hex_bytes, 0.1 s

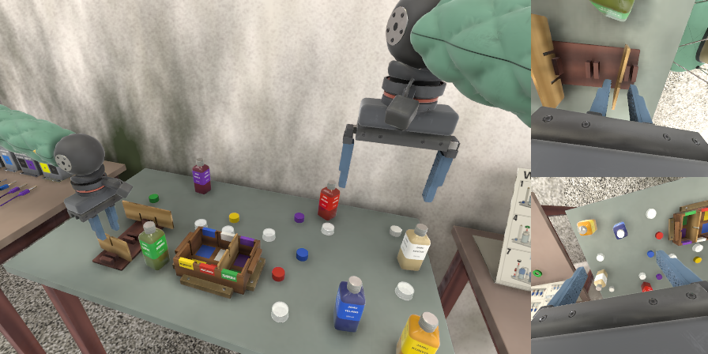R 183 215 350, 0 100 0, -96 0 29, 110. L -384 465 524, 0 100 1, -42 1 -91, 28. Camera 556, 1 50 86, 100 -2 0

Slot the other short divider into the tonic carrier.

8008008008008008000007FD8098687F47F67FFBF9
